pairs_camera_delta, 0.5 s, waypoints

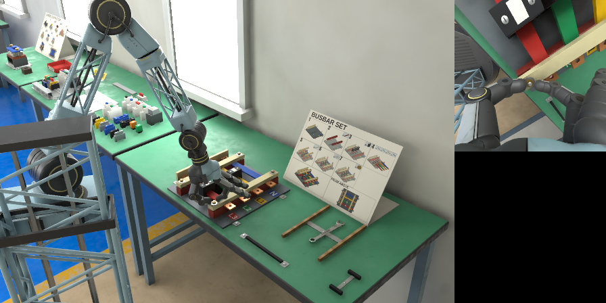R -48 180 1704, 24 84 49, 97 -25 -4, 14, tips 0 -19 158, 30 123 159, 0 18 160, -30 122 159. Base. Camera 1066, -4 -87 -49

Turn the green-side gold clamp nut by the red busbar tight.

position x=+0 y=+0 z=+1 rotation rx=-0.7 ry=-28.6 rz=-16.4 grip=-5 thumb thumb_x=+0 thumb_y=+3 thumb_z=+0 index index_x=+0 index_y=+2 index_z=-2 middle middle_x=+0 middle_y=-4 middle_z=+0 ring ring_x=+0 ring_y=+3 ring_z=-3 | base forward=+0 left=+0 turn_left=+0.0
